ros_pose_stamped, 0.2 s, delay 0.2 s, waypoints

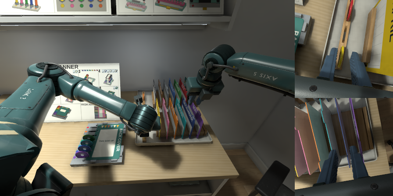R 556 65 187, 30 16 -94, 50 -87 1, 23. L 428 226 80, 51 29 -81, 50 -87 0, 24. Base. Head 28 35. Camera 107 41 491, 72 38 -57, 47 -88 0
right_pose: {position: {x: 0.5564, y: 0.0648, z: 0.1868}, orientation: {x: -0.951, y: -0.256, z: -0.167, w: 0.041}}
right_gripper: {position: 0.0226}
left_pose: {position: {x: 0.4276, y: 0.2262, z: 0.0805}, orientation: {x: -0.919, y: -0.245, z: -0.298, w: 0.079}}
left_gripper: {position: 0.0240}
base: {forward: 0.0000, left: 0.0000, turn_left: 0.000}
head: {pan: 0.488, tilt: 0.612}

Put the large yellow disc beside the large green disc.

right_pose: {position: {x: 0.5562, y: 0.0652, z: 0.1865}, orientation: {x: -0.951, y: -0.255, z: -0.167, w: 0.041}}
right_gripper: {position: 0.0234}
left_pose: {position: {x: 0.4280, y: 0.2279, z: 0.0411}, orientation: {x: -0.920, y: -0.239, z: -0.301, w: 0.077}}
base: {forward: -0.0005, left: 0.0002, turn_left: 0.000}
head: {pan: 0.486, tilt: 0.613}
